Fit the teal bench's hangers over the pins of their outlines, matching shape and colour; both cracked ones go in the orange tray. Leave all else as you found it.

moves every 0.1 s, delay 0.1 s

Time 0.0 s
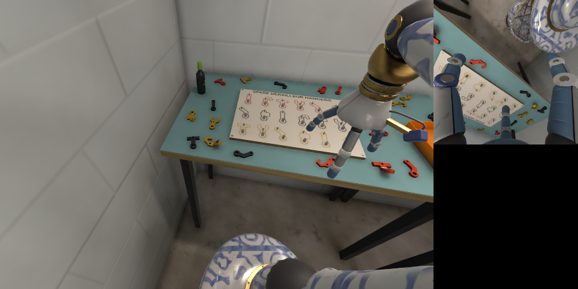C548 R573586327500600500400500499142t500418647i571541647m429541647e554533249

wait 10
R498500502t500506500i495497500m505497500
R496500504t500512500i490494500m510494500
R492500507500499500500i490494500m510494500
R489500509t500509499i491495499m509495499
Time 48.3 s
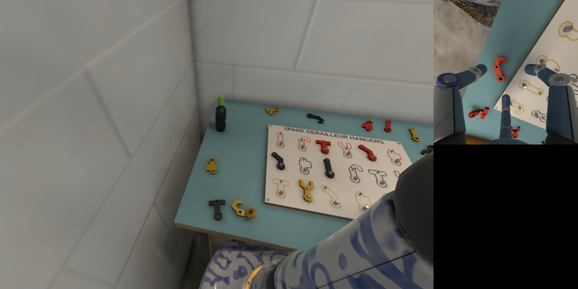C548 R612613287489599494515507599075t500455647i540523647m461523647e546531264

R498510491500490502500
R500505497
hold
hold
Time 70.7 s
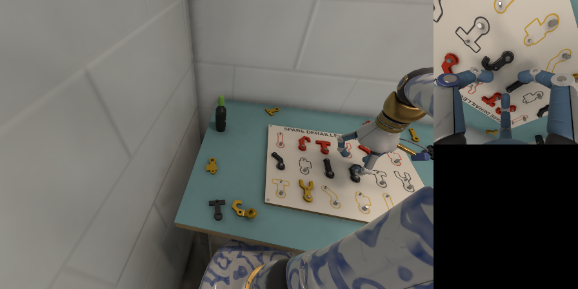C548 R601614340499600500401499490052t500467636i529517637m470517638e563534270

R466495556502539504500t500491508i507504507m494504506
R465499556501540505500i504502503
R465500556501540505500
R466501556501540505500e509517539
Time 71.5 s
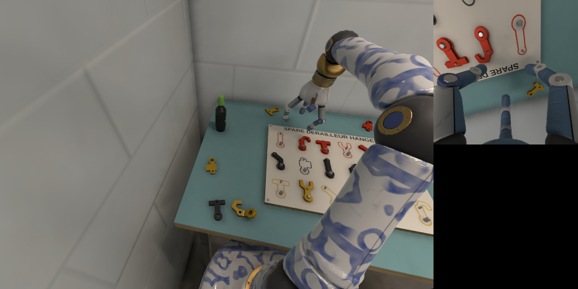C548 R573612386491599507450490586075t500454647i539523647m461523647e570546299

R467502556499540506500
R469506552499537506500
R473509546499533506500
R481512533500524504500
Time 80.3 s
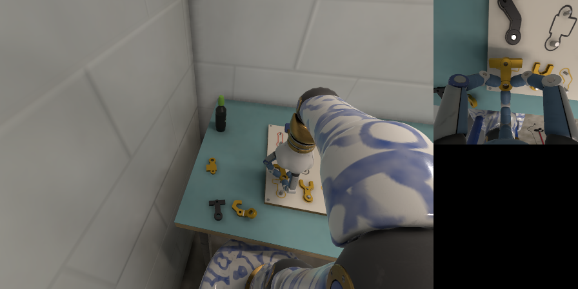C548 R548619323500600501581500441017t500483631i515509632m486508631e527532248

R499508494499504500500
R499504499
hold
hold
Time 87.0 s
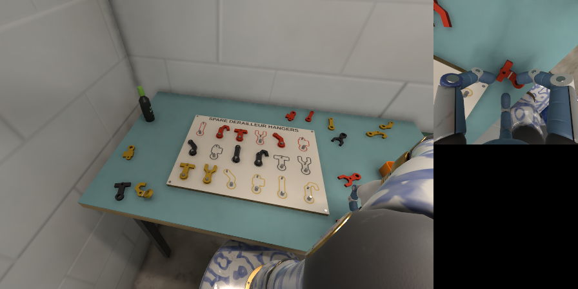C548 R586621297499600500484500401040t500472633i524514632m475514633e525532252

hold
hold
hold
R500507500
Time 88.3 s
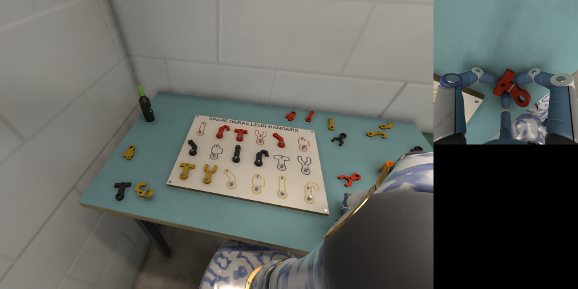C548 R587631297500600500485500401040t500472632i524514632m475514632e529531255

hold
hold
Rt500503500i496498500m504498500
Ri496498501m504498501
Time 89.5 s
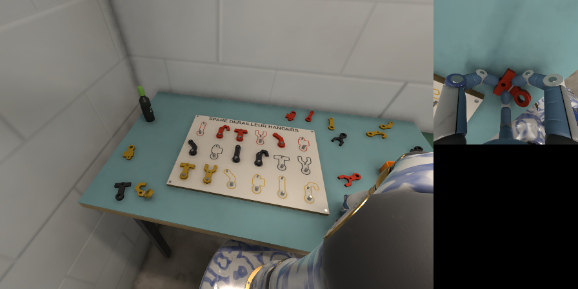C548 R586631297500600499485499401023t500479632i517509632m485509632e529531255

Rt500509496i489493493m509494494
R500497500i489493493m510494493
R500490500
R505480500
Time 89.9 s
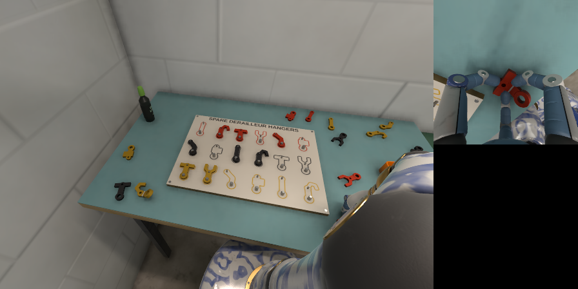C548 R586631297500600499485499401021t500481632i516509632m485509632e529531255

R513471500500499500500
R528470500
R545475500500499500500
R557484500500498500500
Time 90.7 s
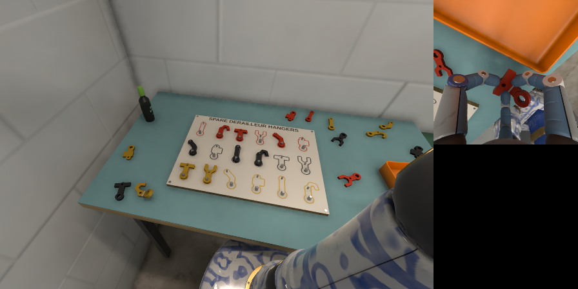C548 R620616296499600500488500401021t500481632i516509632m485508632e546531265

R563507499500498499500
R556512499500498499500m510496494
R540519499
R524522499
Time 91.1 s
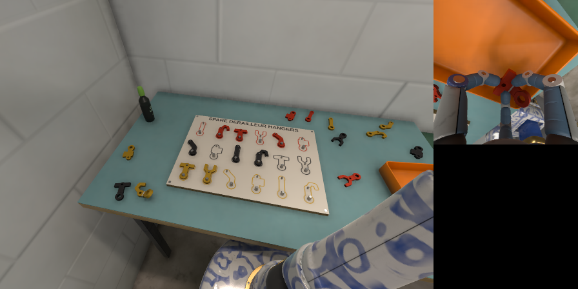C548 R644620296499600500491499400021t500481632i516510632m485509632e567537275

R511522500
R503518500
R500513500
R499507500
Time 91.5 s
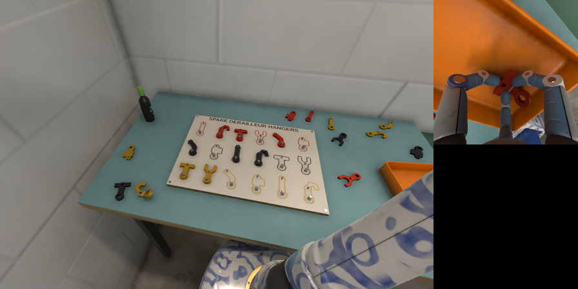C548 R649628296499600500491500400021t500481632i516510633m485509632e575540277

R499504500
hold
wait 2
Rt500504498i494496496m505498497
Rt500499500i499500500m501500500
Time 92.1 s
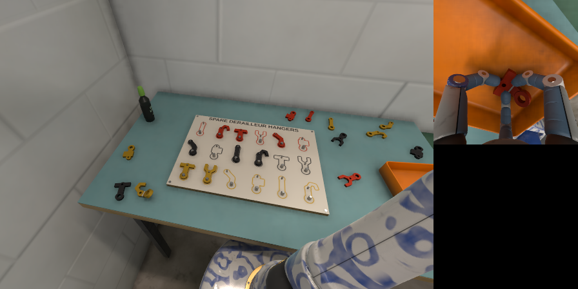C548 R649629296500600500491500400021t500481632i516510633m485509632e575540278

R500499499i501500500m499500500
Rt500498500i502501500m498501500
Rt500498500i502501500m498501500
R500498500t500497500i503501500m497502500
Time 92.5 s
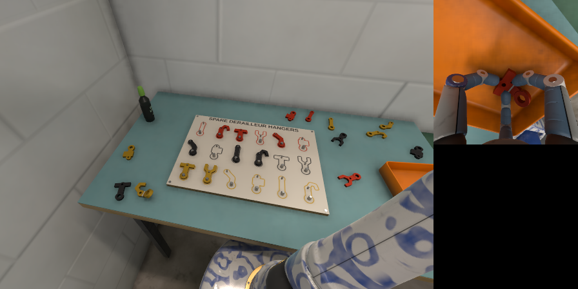C548 R649629296500600500491500400024t500479633i517510633m484510633e575540278

R500492500t500494500i506503500m494503500
R500485502500498500500t500496500i505502500
R497480505500492500500
R493478508500483500500e492495493
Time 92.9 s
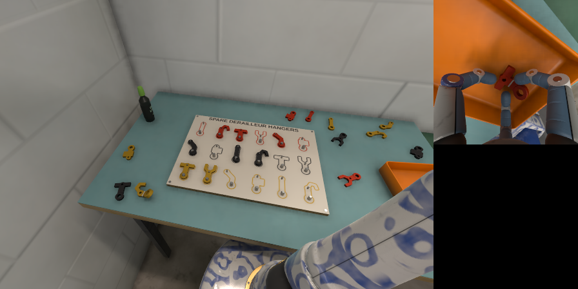C548 R648625296500600500494500400035t500474633i522513633m479512633e574540277

R487481513500471500500
R482485518500460500500
R479491521500454500500
R478494522500452500500
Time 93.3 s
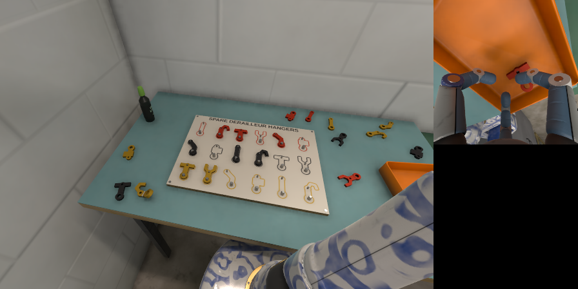C548 R643618302500600500538499408036t500474633i523513633m477513633e569537275

R478496522500450500500
R478497522500450501500
R479498522500451501500
R479499522500451501500
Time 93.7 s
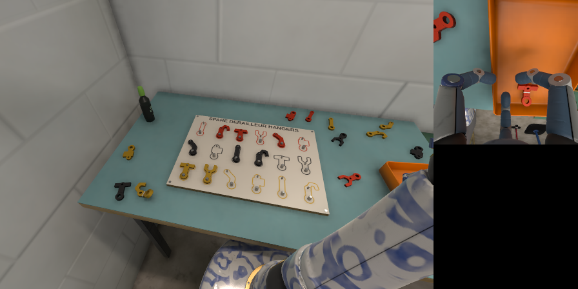C548 R634616311500600500590500455036t500474633i523513633m477513633e564536274

R478500522500450500500
R478500522500450500500
R478501522500451500500
R478502522500451501500
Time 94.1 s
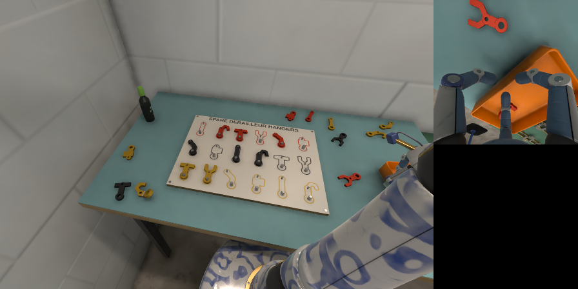C548 R625616320501600499596500526036t500474633i523513633m477513633e561535275

R479503521500451501500
R479504522500450500500
R479506521500454500500
R481509519500458501500
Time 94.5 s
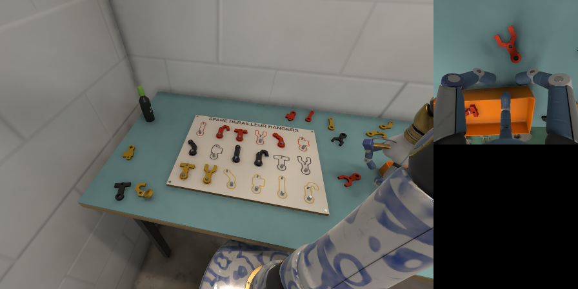C548 R616618330501600499556500583036t500474633i523513633m477513633e559534276

R487512513500469501500e505501501
R492514508501481500500
R496510503501491500500
R498505501
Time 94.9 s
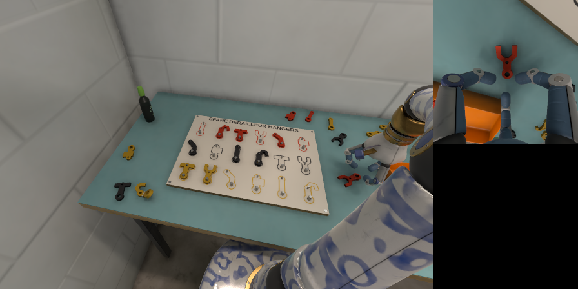C548 R611623334500600499520500598036t500474633i523513633m477513633e560535277

hold
R501500500
hold
hold
R500505500t500504500i497499500m502499500
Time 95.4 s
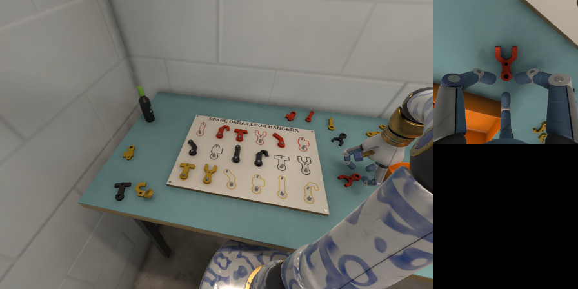C548 R611624335500600500519500598036t500474633i523513633m477513633e561535277

R500510500t500502499i497499498m502499499
R501514500t500505498i494497497m506497497
R500515500t500499500i499499500m501500500
R500513500t500502499i496498498m504498498
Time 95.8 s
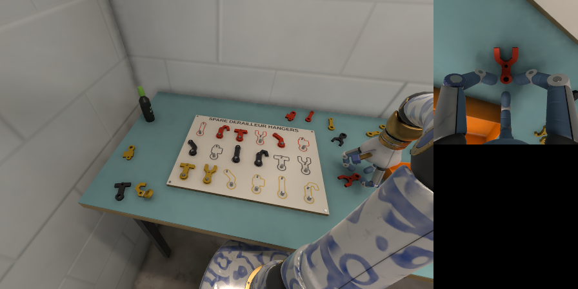C548 R611628335500600500519500598031t500477632i520512632m480512632e562535277

R500509500t500500502i501500502m499500502
Rt500502499i498498499m502498499
Rt500500501i502501502m499500502
Ri501501501
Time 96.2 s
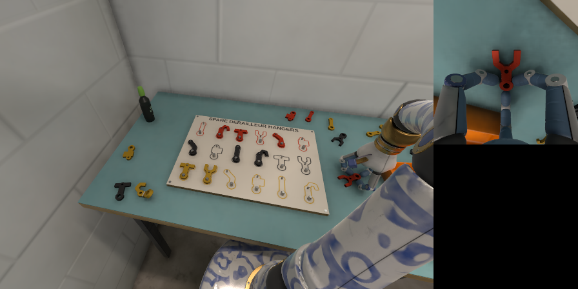C548 R611631335500600500519500598027t500478632i518510632m481511632e563536278

hold
Rt500502501i498499501m502499501
R500501500t500505501i496498501m504498501
R500502500
Rt500504500i496498500m504498500
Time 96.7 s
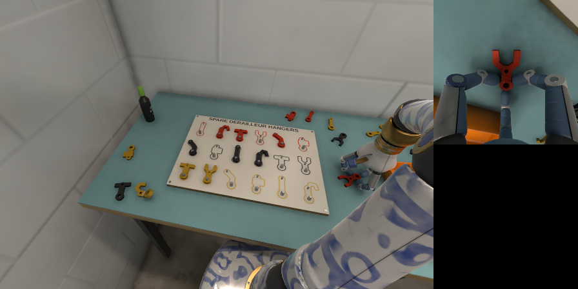C548 R611631335500600500519500598024t500480632i517510633m483510633e563536278

Rt500499500i499500500m501500500
Rt500503497i494497496m505497496
Rt500507496i489494493m510494493
Rt500510494i486492490m514492490
R500500500
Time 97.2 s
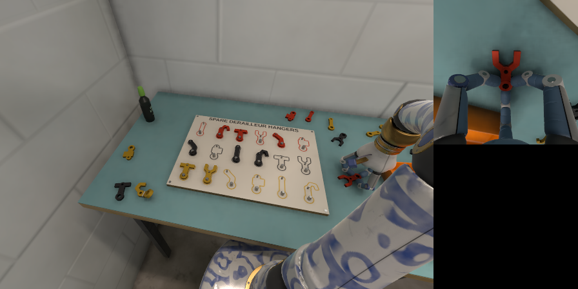C548 R611631335500600500519500598018t500482631i515509631m486508631e563536278

R500492500m512493492
R498482501500502500500
R488471506500511500500
R475466513500521500500
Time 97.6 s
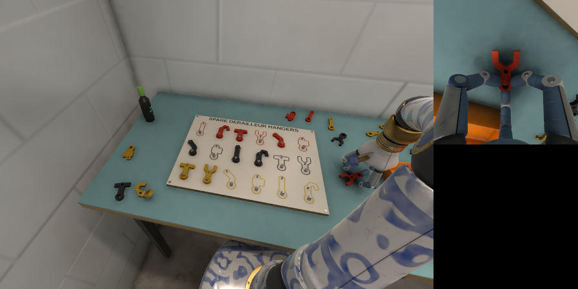C548 R610628335500600500520500598017t500483632i515509631m486508631e562535278

R459472521500534500500
R447482527500545500500
R440492530500551501500
R439497531500553501500
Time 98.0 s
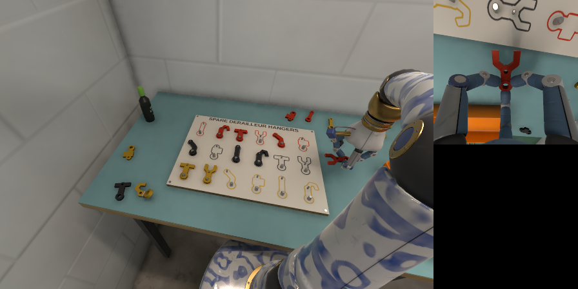C548 R595617343501600500561500580017t500483632i515509631m486508631e553533277

R439499530500553501500
R439500530500553501500
R439501530500553501500
R439502531501552501500i488491491
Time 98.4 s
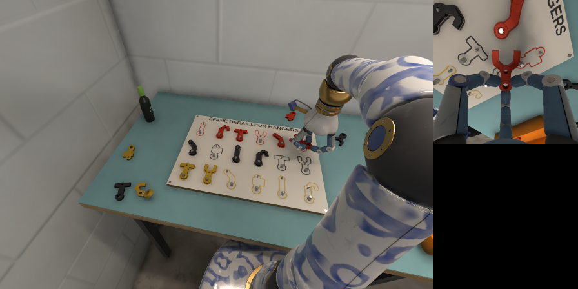C548 R570616355501600499599499517017t500483632i515509631m486508631e549533280

R442505529501550500500e498506521
R447508526501546500500
R461512519500534501500
R476514511500521501500
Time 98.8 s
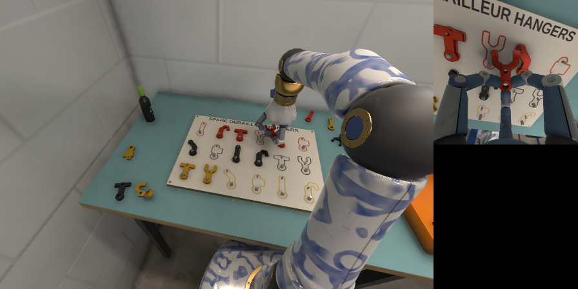C548 R546618367501600499586498449017t500483632i515508632m486508631e547536289

R491511505501510501500
R498506502
hold
hold
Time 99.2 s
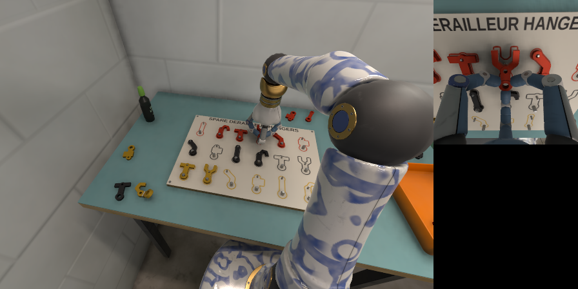C548 R540622370500600500574499433017t500483632i515508632m486508631e547537293

R500500500
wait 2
R501503499
R501505499500499500500
R500507499
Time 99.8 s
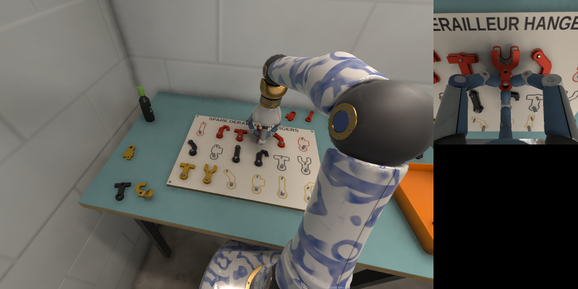C548 R540623370500600500575500433017t500483632i515508632m486508631e547537293

R500508500
R500509500
R500509500
hold
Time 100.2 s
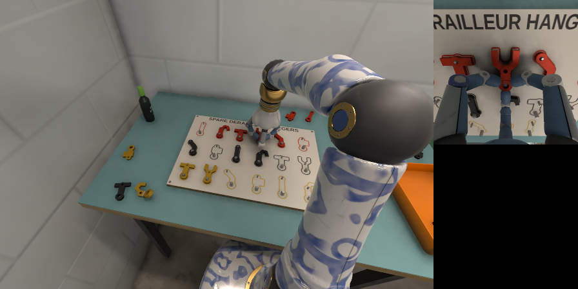C548 R540626370500600500575500434017t500483632i515508632m486508631e547537294

R500502500
hold
hold
R500499500t500507496i490494494m508494495
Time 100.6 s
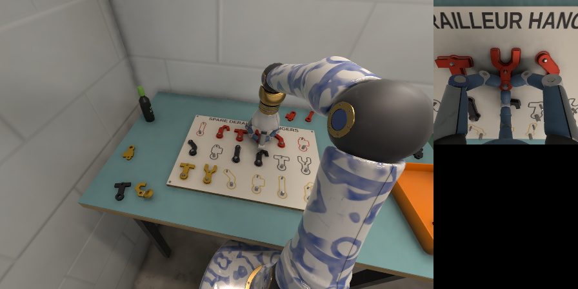C548 R540628370500600500575500434017t500483632i515508632m486508631e547538294

R500498500t500503498i496498498m503498498
Rt500499500i501500500m499500500
R500498500t500498500i501500500m499501500
R501493500t500498500i502501500m499501500
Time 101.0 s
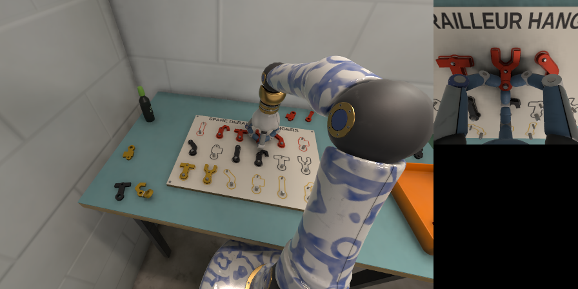C548 R540628370500600500575500434019t500482632i515509632m486508632e547537294

R499486499t500498500i502501500m498501500
R492479495500496500500t500494500i505503500m494504500
R482476489500491500500t500494500i505503500m493504500
R466478480500483500500i504503500
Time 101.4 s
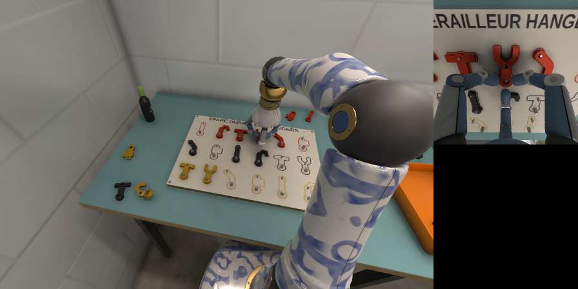C548 R539623369500600500576500435025t500479632i518510632m483509632e546536292

R453485473500477500500
R446492468499474500500m499501501
R443497467499472500500
R442499466500471500500
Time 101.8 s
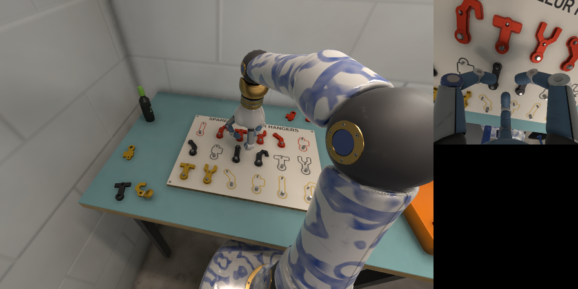C548 R522616359501600500592500460035t500474632i522513632m478513632e540533283

R443500466500471500500
R443499466499472501500
R443499467499472501500
R442500467499472501500
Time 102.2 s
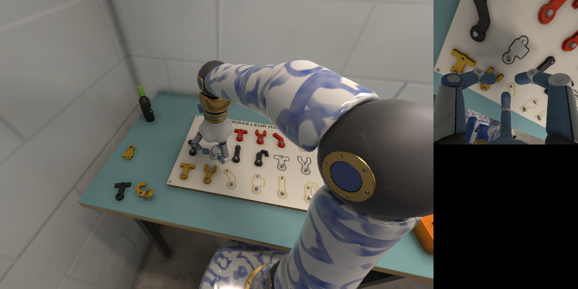C548 R498616345501600501600499501035t500474632i522513632m478513633e535532277

R442500466499472500500
R444501467499472501500
R444502467499472501500e492505519
R447505469500474501500e490507525
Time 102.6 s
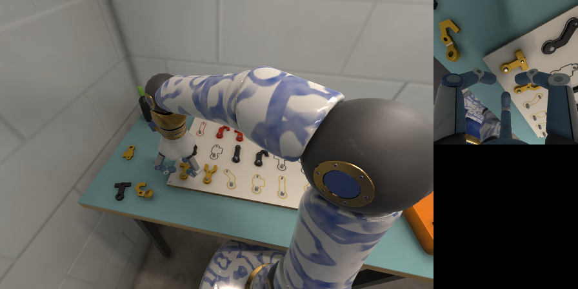C548 R474616331502600500591498541035t500474632i522513632m478513633e531532279

R453508473500477501500
R467511480499484501500
R481513488499491501500
R492510496500496501500
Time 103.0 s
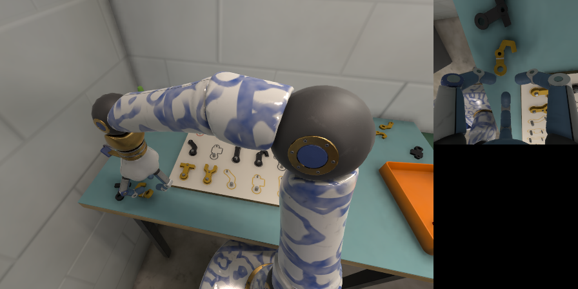C548 R455619320502600501573498568035t500474632i522513632m478513633e526536289

R498505499
hold
hold
hold
